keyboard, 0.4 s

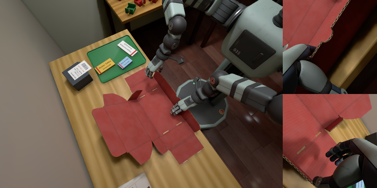R 60 671 403, 11 99 6, -85 12 -51, 45, tips 12 11 104, 18 68 105, 3 69 105, -10 69 102. L 194 747 238, 0 100 0, 92 0 40, 81, tips 12 11 103, 18 -89 104, 2 -101 103, -10 -90 102. Base. Camera 759, -2 92 39, 100 3 0

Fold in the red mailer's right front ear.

R> d6 f36 w20 k1 j2 L> x4 index 0 1 0 middle 1 9 1
